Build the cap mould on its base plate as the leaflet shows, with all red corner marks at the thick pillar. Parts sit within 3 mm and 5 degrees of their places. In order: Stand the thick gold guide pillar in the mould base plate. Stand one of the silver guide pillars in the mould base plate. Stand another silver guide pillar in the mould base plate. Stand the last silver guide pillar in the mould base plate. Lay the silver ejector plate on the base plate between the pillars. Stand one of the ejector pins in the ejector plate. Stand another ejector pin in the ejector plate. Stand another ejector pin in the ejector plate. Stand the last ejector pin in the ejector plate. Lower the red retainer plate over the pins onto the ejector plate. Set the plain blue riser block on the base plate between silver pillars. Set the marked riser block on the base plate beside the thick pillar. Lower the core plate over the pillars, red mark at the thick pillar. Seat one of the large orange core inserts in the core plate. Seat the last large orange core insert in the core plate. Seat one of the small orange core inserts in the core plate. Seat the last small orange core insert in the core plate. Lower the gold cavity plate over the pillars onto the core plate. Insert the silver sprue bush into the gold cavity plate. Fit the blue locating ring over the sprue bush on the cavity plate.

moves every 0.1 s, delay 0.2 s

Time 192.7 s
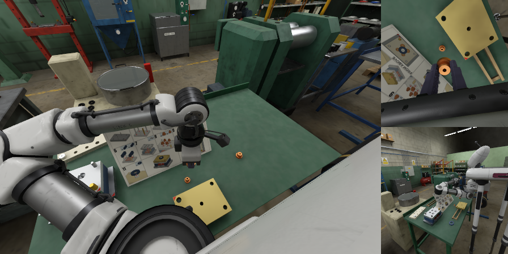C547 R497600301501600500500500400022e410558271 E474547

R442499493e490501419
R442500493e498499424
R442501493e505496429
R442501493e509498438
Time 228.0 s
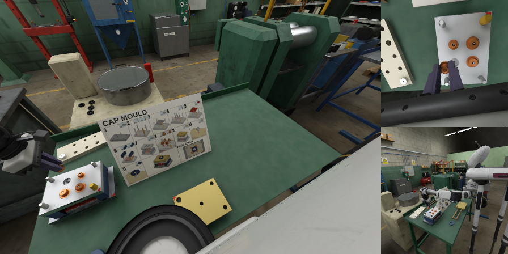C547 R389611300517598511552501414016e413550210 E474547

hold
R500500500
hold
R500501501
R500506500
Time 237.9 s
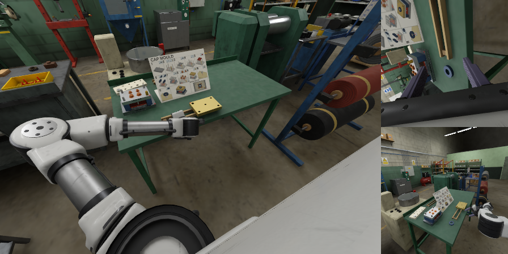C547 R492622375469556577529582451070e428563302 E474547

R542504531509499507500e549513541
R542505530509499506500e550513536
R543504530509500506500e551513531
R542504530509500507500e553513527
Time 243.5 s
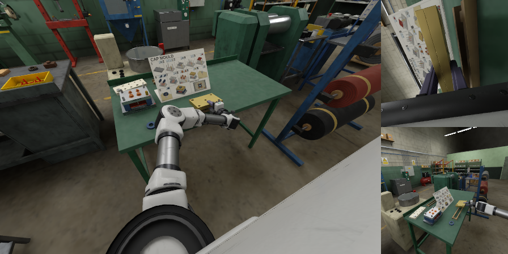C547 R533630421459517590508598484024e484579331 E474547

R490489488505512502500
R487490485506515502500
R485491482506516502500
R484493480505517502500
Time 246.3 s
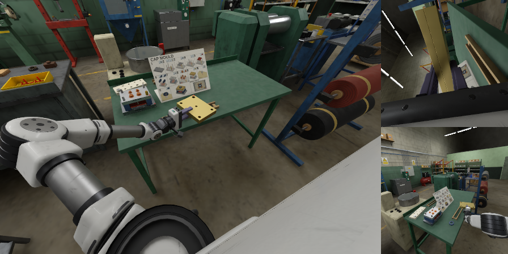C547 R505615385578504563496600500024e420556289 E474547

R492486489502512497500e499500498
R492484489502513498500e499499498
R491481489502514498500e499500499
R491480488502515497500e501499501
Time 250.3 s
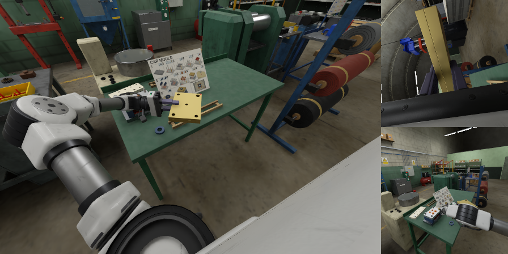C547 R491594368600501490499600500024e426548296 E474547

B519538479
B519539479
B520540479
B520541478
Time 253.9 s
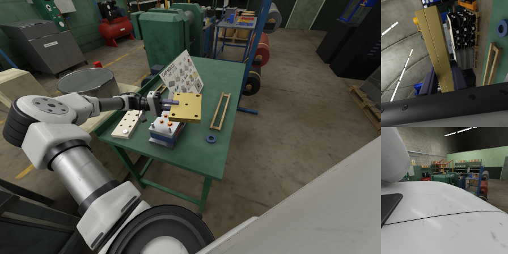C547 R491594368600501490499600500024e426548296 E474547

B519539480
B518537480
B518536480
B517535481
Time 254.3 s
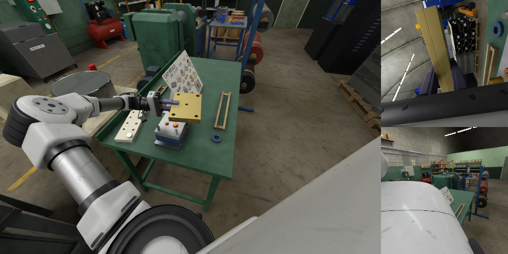C547 R491594368600501490499600500024e426548296 E474547

B517534482
B516532483
B515531483
B514530484
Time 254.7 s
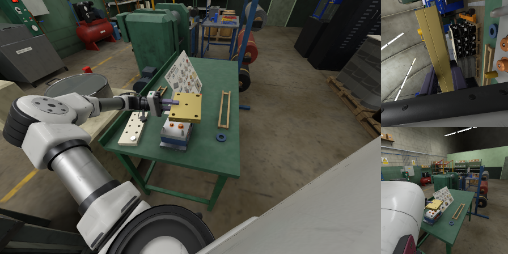C547 R491594368600501490499600500024e426548296 E474547

B514528485
B513527486
B512525486
B512524487
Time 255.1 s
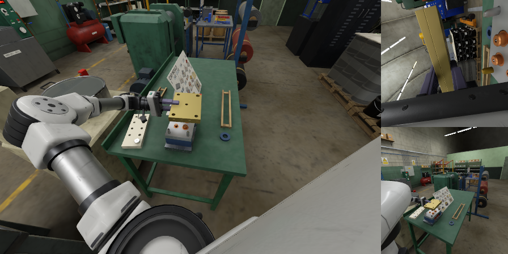C547 R491594368600501490499600500024e426548296 E474547

B511522488
B510521489
B509519490
B508517491
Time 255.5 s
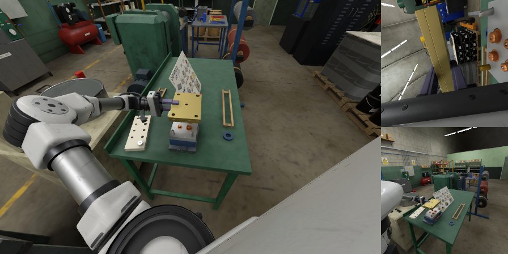C547 R491594368600501490499600500024e427548296 E474547

B508515492
B507514492
B506512493
B505511494
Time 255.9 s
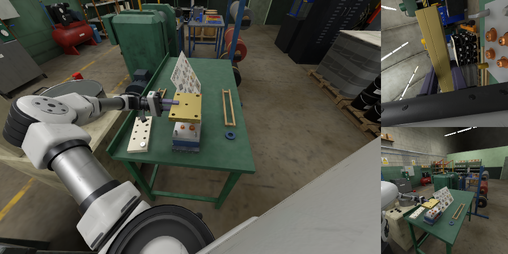C547 R491594368600501490499600500024e427548296 E474547

B504509496
B503507497
B502505497
B502503498
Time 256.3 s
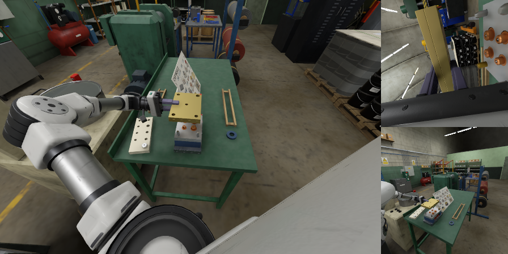C547 R491594368600501490499600500024e427548296 E474547

hold
hold
hold
hold
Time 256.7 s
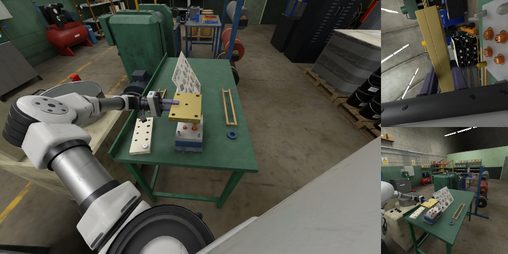C547 R491594368600501490499600500024e427548295 E474547

R503505499
R505514499
R508521499
R509521499
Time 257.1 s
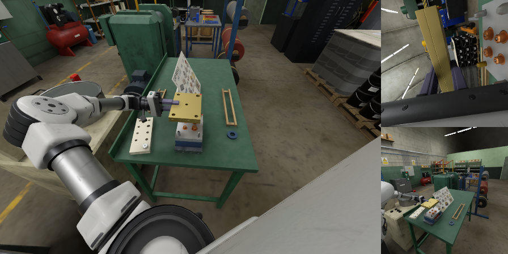C547 R492596368600501490499600501024e427550297 E474547

R509520499
R507516499
R504508499500501497500
hold
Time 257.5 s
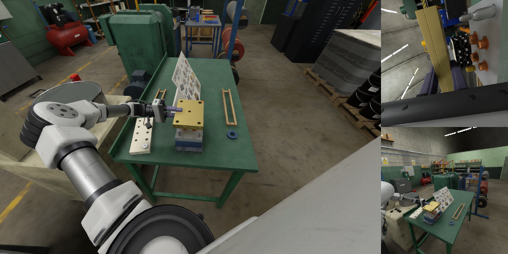C547 R495606368600501490499600500024e428555299 E474547

hold
hold
hold
R499501500499499497500
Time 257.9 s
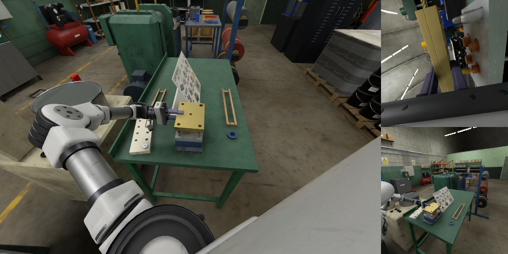C547 R496608368599501489499600501024e428556300 E474547

R498506500
R498510500499500496500
R500509500
R501508499
R501507499
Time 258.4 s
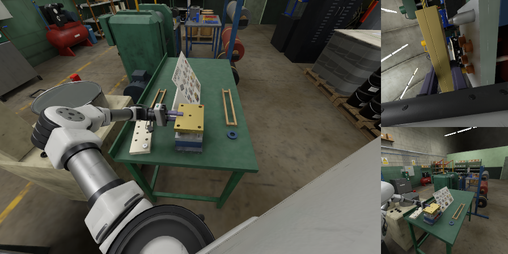C547 R495613368599500490500600500024e428560301 E474547

R500506499
R500505499
R501502499
hold
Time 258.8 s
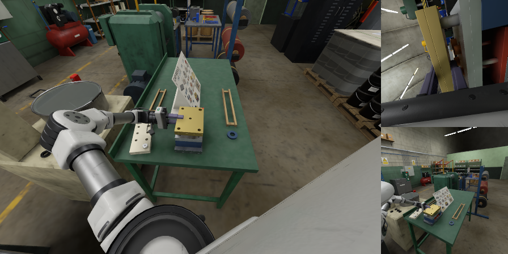C547 R495617368599499490501600500024e428563302 E474547

R501496499
hold
R501498499500500500510
R501498499500500500506
hold
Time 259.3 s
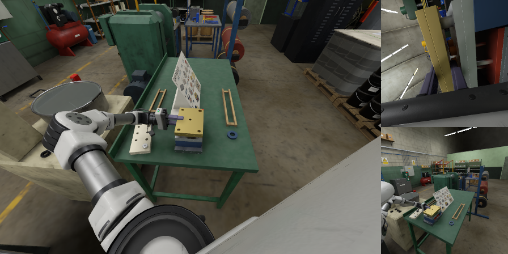C547 R495618368599502490498600500024e428563302 E474547

hold
R500500499500500498500
hold
hold
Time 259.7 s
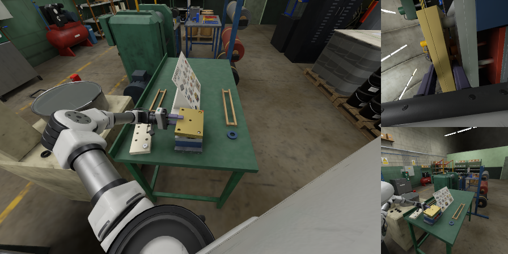C547 R495617368599501490499600500030e428562302 E474547

R497501500
R493501500
R489501500
R485501501
R482501501
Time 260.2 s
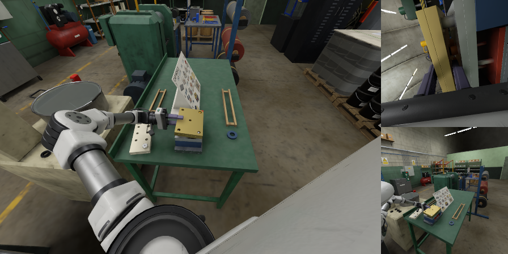C547 R495617368599501490499600500030e428563302 E474547

R480501501
R483499501
R485498501
R483497502
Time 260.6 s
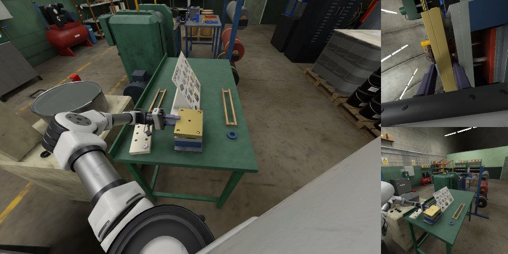C547 R490618369599500489500600500031e427564302 E474547

R483498502
R487498501
hold
hold
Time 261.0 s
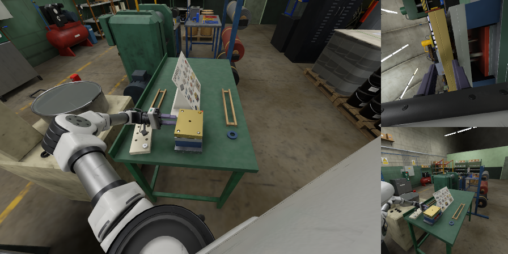C547 R484617370599500490500600500030e427565301 E474547

hold
hold
hold
R500501500
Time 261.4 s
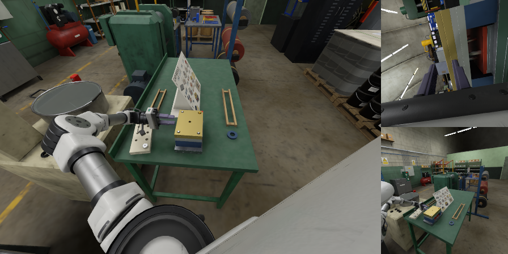C547 R484618369599500490500600500030e427565301 E474547

R500502500
hold
hold
hold
R500488500500500500522
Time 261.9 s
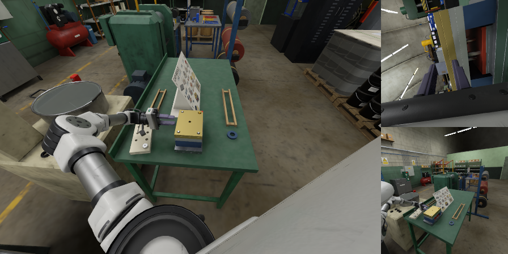C547 R484618369599500490500600500030e427566301 E474547

R500476500
R501469500
R501471500
R500482500
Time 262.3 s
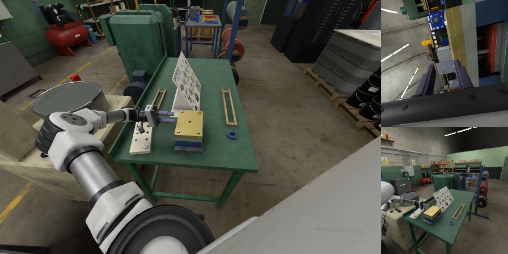C547 R484610369599500490500600500050e427560300 E474547

hold
hold
hold
hold
hold
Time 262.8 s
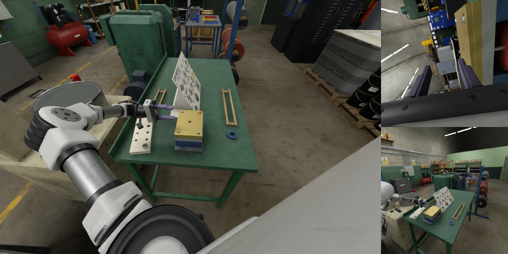C547 R484606369599500490500600500052e427557299 E474547

R500500501
R500500503501498500500
R500500506503496500500
R500501510506493500500
R499503514508490500500
R498504518510488500500
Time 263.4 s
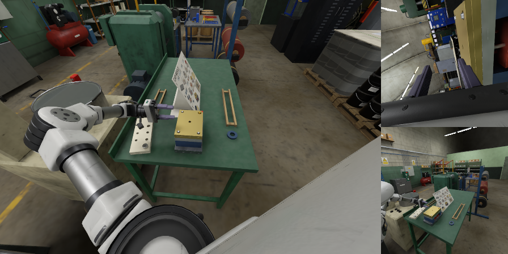C547 R484606372600500495500600504052e426557298 E474547

R496504522512485501500
R494504526513482503500
R490505529514479504500
R485507531515478506500e492501489
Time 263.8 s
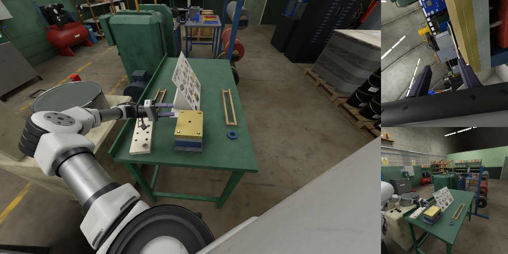C547 R483607381599501516496598520052e423558295 E474547

R480510532515476509500
R475512532513475512500
R470515529511474514500
R465518526509474517500e489502482
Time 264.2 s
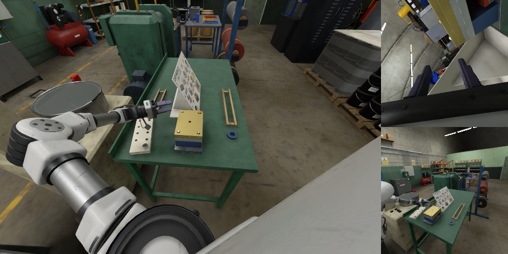C547 R477611392589504544479591535052e419559290 E474547

R461521521507475520500e490501482
R459524515503476522500e490501481
R458527507498478523500e490502480
R458528499494481524500e491500481
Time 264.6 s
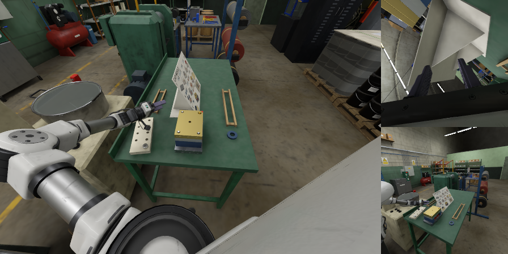C547 R460620404561519577441575529052e415561282 E474547

R461529492490484524500e493498483
R467527485486487523500e495495486
R474524479483490521500e497492488
R481520473480493519500e499487490
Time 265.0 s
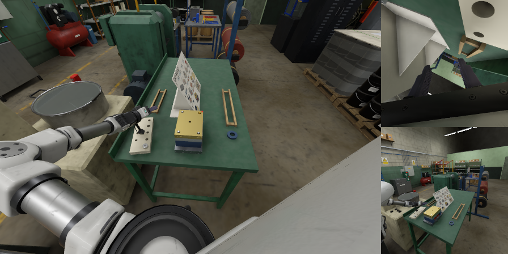C547 R446630402535541584417555507052e412560275 E474547

R488517467478496516500e500486491
R495513462476499513500e502483494
R500509459475501512500e504481496
R505505457475503510500e505481498
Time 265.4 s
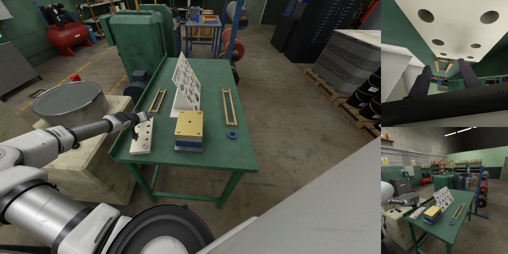C547 R438639388512573567405528487052e411554271 E474547

R508502455476504508500e505482498
R510499455477505506500e505483499
R511497456478506505500e505485499
R511495459479507504500e505487500
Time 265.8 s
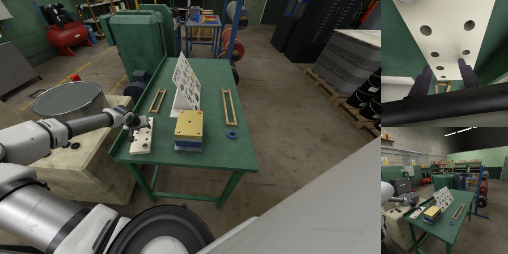C547 R441640372505591542402511486052e413547269 E474547

R510494462481506503500e505489500
R509493466484505502500e504490500
R507493472487505502500e503492499
R505494478490504501500
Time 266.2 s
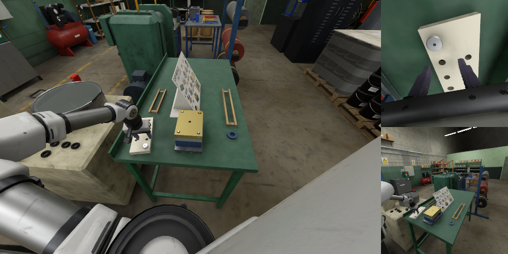C547 R445638353501599512400502494052e415542269 E474547

R504496485492503501500
R502497491
R501498497498501500500
hold
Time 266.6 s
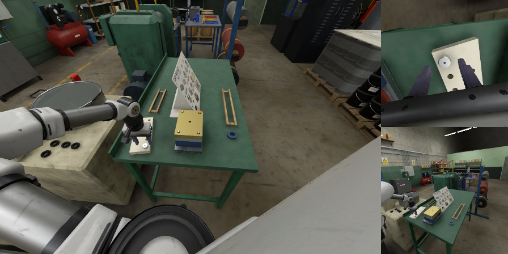C547 R447636346500600501400500499052e416539269 E474547

hold
R500501500
R500501500
R500507502e495512502
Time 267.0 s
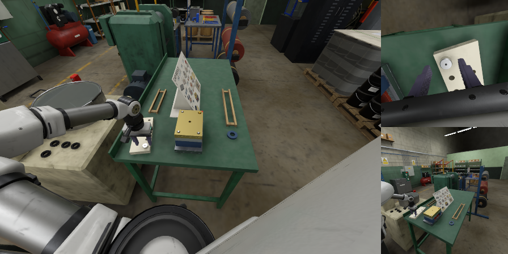C547 R447635346500600501400500500052e416540269 E474547

R499514505499499500500e491524505
R499520504e490531505
R500520502500500499460e491530502
R501514500500500500460e494521501
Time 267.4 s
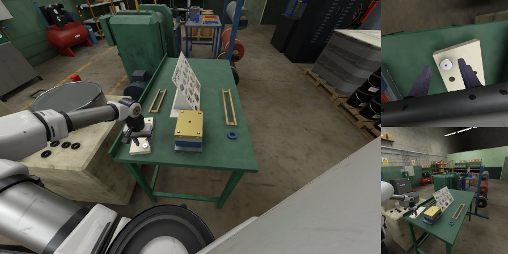C547 R447639347500600500400500499052e413548270 E474547

R500506500500500500460
hold
R499501500500500500462
hold
